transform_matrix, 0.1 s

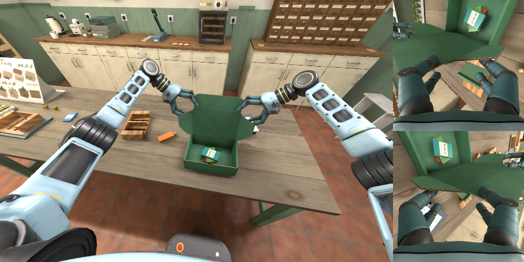R 603 -139 220, 2 70 -71, 22 69 69, 72, tips 18 -44 131, 19 44 131, -19 43 131, -19 -44 131. L 611 114 220, -2 -70 -71, -16 71 -69, 72, tips 18 44 131, 19 -44 131, -19 -44 131, -19 43 131. Base. Camera 135 11 596, 67 10 -74, 14 -99 0
right matrix: -0.975 0.220 0.023 0.603 0.172 0.691 0.702 -0.139 0.139 0.689 -0.712 0.220; gripper: 0.072; thumb: 0.018 -0.044 0.131; index: 0.019 0.044 0.131; middle: -0.019 0.043 0.131; ring: -0.019 -0.044 0.131
left matrix: -0.986 -0.165 -0.025 0.611 -0.100 0.706 -0.701 0.114 0.133 -0.689 -0.712 0.220; gripper: 0.072; thumb: 0.018 0.044 0.131; index: 0.019 -0.044 0.131; middle: -0.019 -0.044 0.131; ring: -0.019 0.043 0.131
base: 0.000 0.000 0.000

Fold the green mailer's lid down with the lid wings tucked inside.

right matrix: -0.898 0.417 0.142 0.578 0.394 0.616 0.683 -0.125 0.197 0.669 -0.717 0.218; gripper: 0.075; thumb: 0.018 -0.046 0.131; index: 0.019 0.047 0.130; middle: -0.019 0.046 0.131; ring: -0.019 -0.046 0.131
left matrix: -0.921 -0.379 0.096 0.585 -0.334 0.638 -0.693 0.102 0.202 -0.670 -0.714 0.219; gripper: 0.076; thumb: 0.018 0.047 0.131; index: 0.019 -0.047 0.131; middle: -0.019 -0.046 0.131; ring: -0.019 0.046 0.131
